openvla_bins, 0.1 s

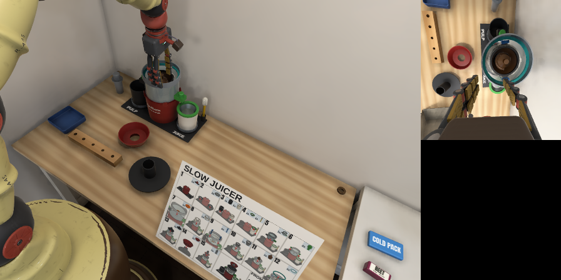R -173 -235 975, -4 55 84, 49 -72 50, 63. Base. Camera 904, 9 -62 -78

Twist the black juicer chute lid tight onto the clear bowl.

126 145 121 126 128 128 121 128 128 128
